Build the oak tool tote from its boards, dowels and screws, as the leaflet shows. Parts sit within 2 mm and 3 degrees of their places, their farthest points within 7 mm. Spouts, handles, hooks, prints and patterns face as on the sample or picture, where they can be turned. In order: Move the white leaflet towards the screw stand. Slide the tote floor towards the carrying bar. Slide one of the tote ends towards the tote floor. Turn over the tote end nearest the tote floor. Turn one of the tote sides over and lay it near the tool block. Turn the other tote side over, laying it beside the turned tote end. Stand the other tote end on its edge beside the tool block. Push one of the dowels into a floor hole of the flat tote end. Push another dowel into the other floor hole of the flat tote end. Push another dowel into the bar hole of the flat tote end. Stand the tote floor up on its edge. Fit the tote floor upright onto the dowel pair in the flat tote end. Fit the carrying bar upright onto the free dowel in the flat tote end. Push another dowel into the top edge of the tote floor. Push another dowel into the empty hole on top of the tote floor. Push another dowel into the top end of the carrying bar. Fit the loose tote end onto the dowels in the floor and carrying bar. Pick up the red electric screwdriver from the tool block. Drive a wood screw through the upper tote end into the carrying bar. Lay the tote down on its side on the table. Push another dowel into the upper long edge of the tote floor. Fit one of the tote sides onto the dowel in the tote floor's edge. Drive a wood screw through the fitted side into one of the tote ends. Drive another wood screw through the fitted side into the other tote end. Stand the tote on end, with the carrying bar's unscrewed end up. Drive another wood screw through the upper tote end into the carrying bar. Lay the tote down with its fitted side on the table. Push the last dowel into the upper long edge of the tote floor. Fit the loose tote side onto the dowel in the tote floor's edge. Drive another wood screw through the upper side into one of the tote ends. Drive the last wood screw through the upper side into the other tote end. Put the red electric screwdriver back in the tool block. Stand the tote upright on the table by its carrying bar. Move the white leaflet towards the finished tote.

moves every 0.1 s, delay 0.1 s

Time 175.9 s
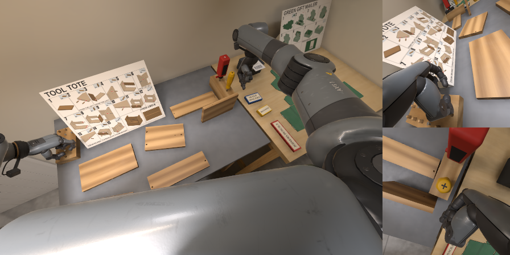C562 R564636376512552415491585551000t523544580i524547624m506544575r487540567e568567318 L359658301505600500439503421008t518471607i525437608m506456575r487460567e385591211 E491562

hold
L500500499
hold
L500500500500500500500
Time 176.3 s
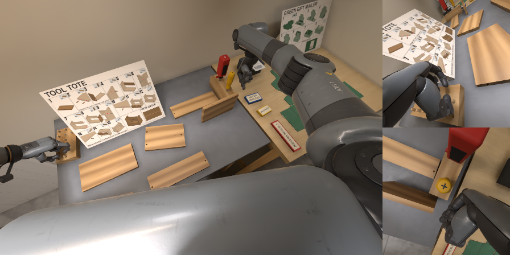C563 R564636376512552415491585551000t523544580i524547624m506544575r487540567e568567318 L354659299503600504437505423008t518471607i525437608m506456575r487460567e385591212 E491562

hold
L498503499
L493510498500501500500
L491515498
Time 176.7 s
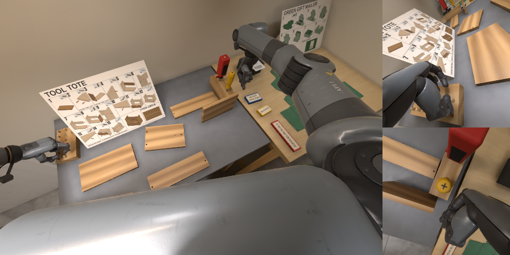C562 R564636376512552415491585551000t523544580i524547624m506544575r487540567e568567318 L354660299503600504437505423008t518471607i525437608m506456575r487460567e385591212 E491562

L494515499500501500500
L498512499
L499510499
L500509499
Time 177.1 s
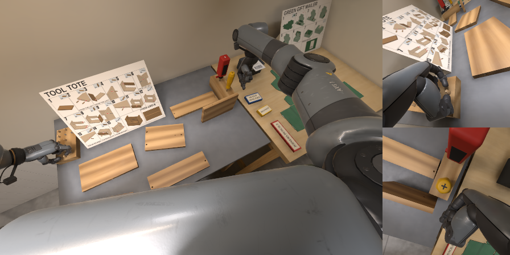C563 R564636376512552415491585551000t523544580i524547624m506544575r487540567e569567318 L351666299504600504436505424008t518471607i525437608m506456575r487460567e385593216 E491562

hold
hold
hold
Lt499500500
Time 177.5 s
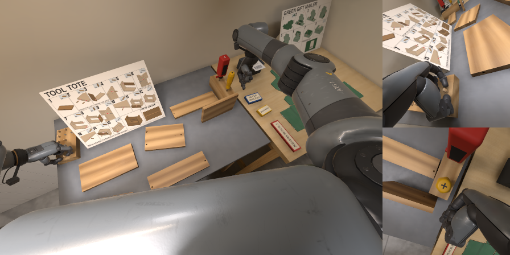C562 R564636376512552415491585551000t523544580i524547624m506544575r487540567e568567318 L351668299503600504436505424008t518471607i525437608m506456575r487460567e385594217 E491562

hold
Lt499500501
hold
hold
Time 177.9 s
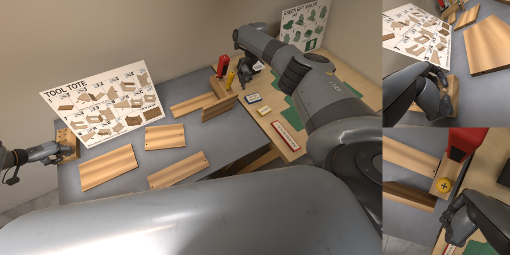C562 R564636376512552415491585551000t523544580i524547624m506544575r487540567e568567318 L351668299503600504436505424007t517470607i525437608m506456575r487460567e385594217 E491562

Lt500496500i499504500
hold
Lt500496500i499504500
Li499504500
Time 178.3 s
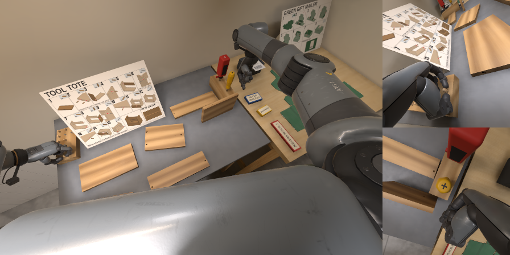C562 R564636376512552415491585551000t523544580i524547624m506544575r487540567e568567318 L351668299503600504436505423003t517467607i525441609m506456575r487460567e385594217 E491562

Lt500498500i499504500
Lt500497500i499505500
Lt500497500i500499500
Lt500501500i500501500
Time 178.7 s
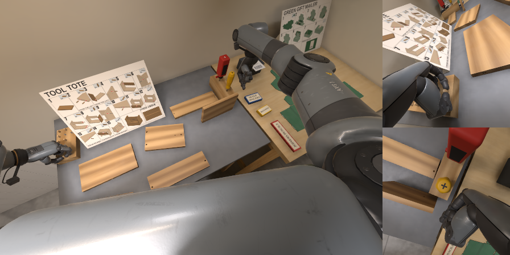C562 R564636376512552415491585551000t523544580i524547624m506544575r487540567e568567318 L351668299503600504436505424000t517465608i525444609m506456575r487460567e385594217 E491562

Lt501498499i500504498m500500499r500500499
Lt501495497i499508496m500500497r500500497
Lt501492496i499509495
Lm500500497r500500497
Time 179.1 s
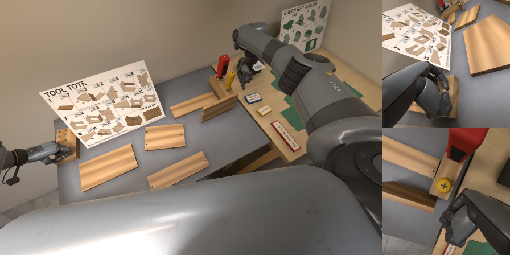C563 R564636376512552415491585551000t523544580i524547624m506544575r487540567e568567318 L351668299503600504436505423000t517464607i525445609m506456573r487460565e385594217 E491562

Lt501492497i499508495m500500497r500500497
Lt502492497m500500497r500500497
Lm500500497r500500497
Li499509495m500500497r500500497
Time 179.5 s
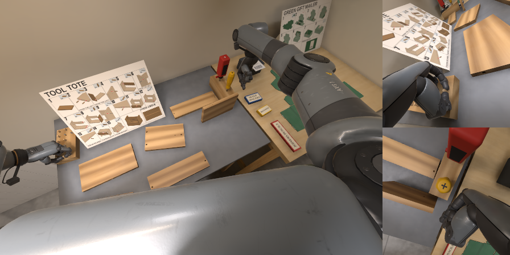C562 R564636376512552415491585551000t523544580i524547624m506544575r487540567e568567318 L351668299503600504436505423000t516464607i525445609m506456569r487460561e385594217 E491562

hold
Lt502495498i500506497
Lt500499499i500501499m500500501r500500501
Lt500501500i500499500
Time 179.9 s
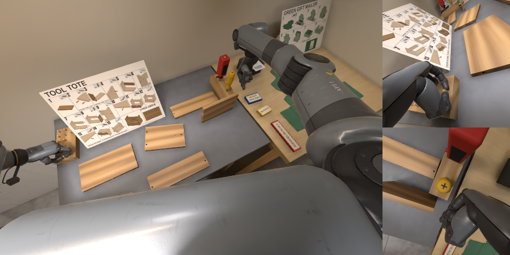C562 R564636376512552415491585551000t523544580i524547624m506544575r487540567e568567318 L351668299503600504436505423000t516464607i525446609m506456567r487460559e385594217 E491562

Lt500502500i500498500
Lt500502500i500498500
Lt500503500i500497500
Lt500506500i500493500m500500502r500500502
